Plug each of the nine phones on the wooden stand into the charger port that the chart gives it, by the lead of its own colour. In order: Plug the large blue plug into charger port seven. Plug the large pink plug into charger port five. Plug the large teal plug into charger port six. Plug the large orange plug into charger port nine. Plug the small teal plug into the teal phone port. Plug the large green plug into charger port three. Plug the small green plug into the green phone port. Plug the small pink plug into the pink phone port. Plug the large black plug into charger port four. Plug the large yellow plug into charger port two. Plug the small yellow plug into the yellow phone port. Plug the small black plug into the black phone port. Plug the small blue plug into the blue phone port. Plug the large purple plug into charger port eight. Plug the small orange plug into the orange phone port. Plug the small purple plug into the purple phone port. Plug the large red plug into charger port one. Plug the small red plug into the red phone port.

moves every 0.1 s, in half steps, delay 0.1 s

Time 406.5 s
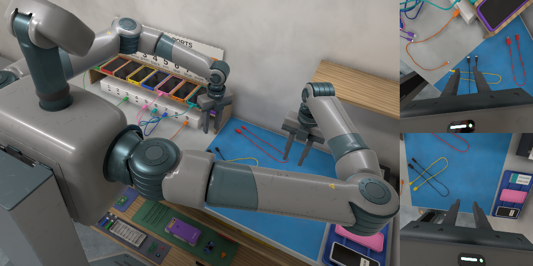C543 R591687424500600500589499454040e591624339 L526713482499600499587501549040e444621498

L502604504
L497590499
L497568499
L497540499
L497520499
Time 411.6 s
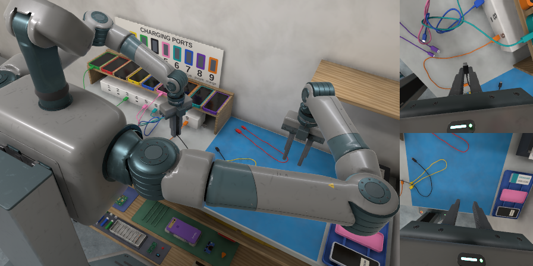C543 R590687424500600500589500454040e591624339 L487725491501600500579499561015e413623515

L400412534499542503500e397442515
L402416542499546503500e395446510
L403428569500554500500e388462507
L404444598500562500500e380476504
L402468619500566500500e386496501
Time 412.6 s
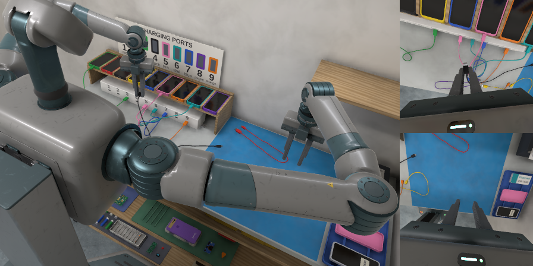C543 R590687424500600500589499454040e591624339 L446703527500600499599500485015e365611518

L423544606503548501500e465538498
L445580581503536501500e488550502
L471612552e514566509
L491624530502510499500e528568510
L501622515
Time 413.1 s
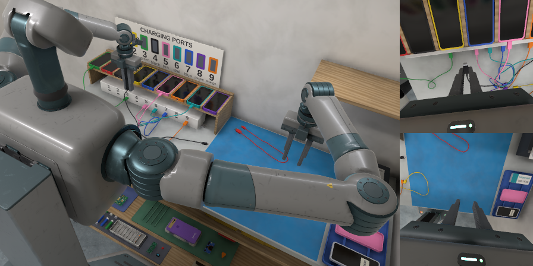C543 R590687424501600500589499454040e591625338 L431715548500600499589500454015e357620518

L506612511
L507588510
L506564508
L505540506
hold
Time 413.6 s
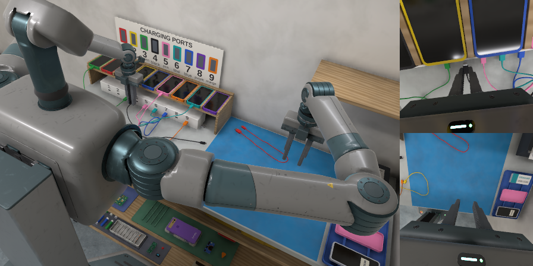C543 R590687424500600500589499454040e591624338 L432738552500600499588500453015e363632519

L500506500
hold
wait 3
L498500501
L498500505
L501500506
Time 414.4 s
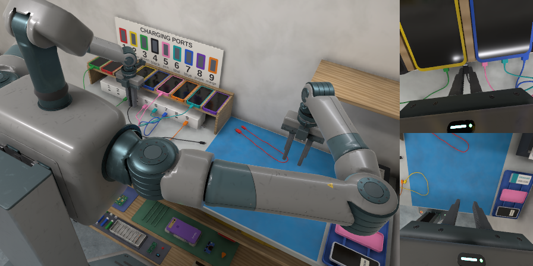C543 R590687424500600500589499454040e591624338 L433740552500600500588500453015e364634519

L502498508502498499500
L502498508
L502498508
L502498508
L503500510
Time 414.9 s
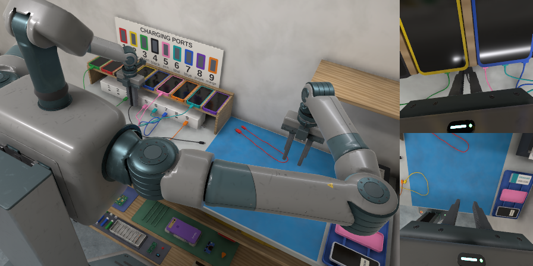C543 R590687424500600500589499454040e591624338 L433740554500600500589500454015e364634519

L505500513
L506500515
L507500517
L508500519
hold
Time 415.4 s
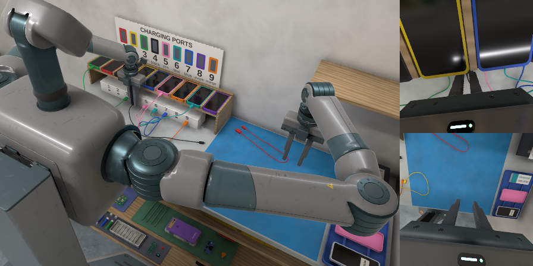C543 R590687423501600500589499454040e591624339 L434740555500600499589500454015e366635520

hold
L500500504
L497500499
L496500497
L497500495
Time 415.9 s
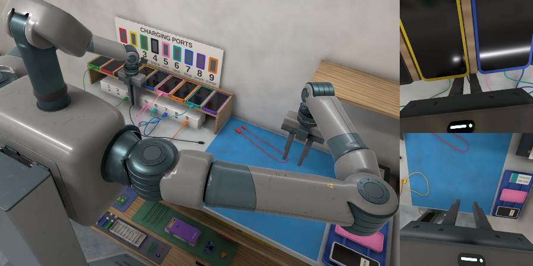C543 R590687424500600500589499454040e591624339 L434740556500600500589500454015e367635520

L497500495500500500500
hold
hold
L497500495500500500512
hold
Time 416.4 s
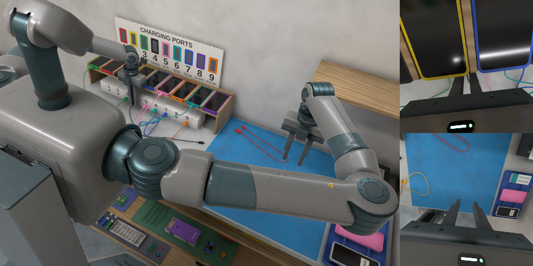C543 R590687424500600500589499454040e591624338 L434740556500600501589500454015e366635520

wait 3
L497498499
hold
hold
L495472496e504482503
L494444492498500501500e494466501
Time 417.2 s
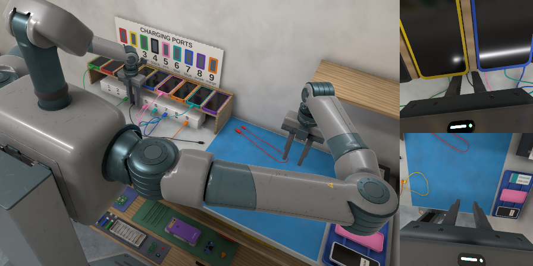C543 R590687424500600500589499454040e591624338 L434740555500600500589500454027e366635520

L490404485e477444499
Re500500504 L486378473e463432494
L486358465e456420489
L487358453500494500503e460426489
L507384427498478501500e477436490
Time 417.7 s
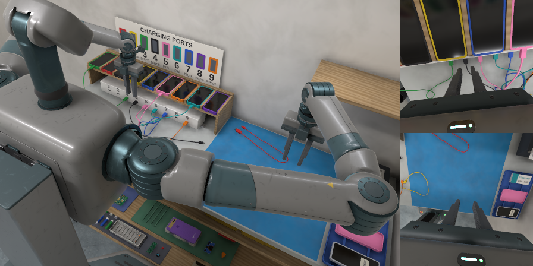C543 R590687424500600500589499454040e591624338 L432721552500600500589500454027e359623519

L531420396498458501500e500452496
L552458371498442501500e525462500
L564480360498434501504
L569494355497432499500
L569498355497432499500
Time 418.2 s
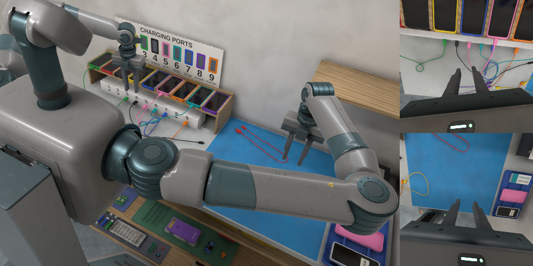C543 R590687424500600500589499454040e591624339 L439704531500600501598500482034e359611517

L569500355497430499500e583486508
L569500355497430499504e596484506
L570500355497430499500e607482502
L569500355499432498500e618488497
L567512361500434500500
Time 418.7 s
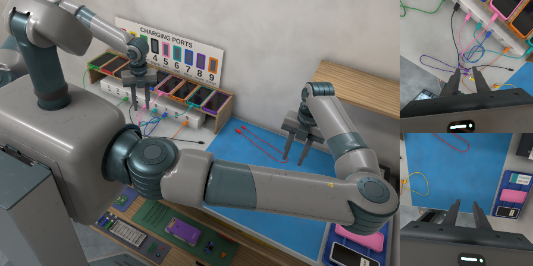C543 R590687424501600500589499454040e591624339 L454704500500600500594500534038e377608519

L557526373498438501500
L538536410497456499500
L520538451499476498503
L505538479499490498500
L501536488499496498500
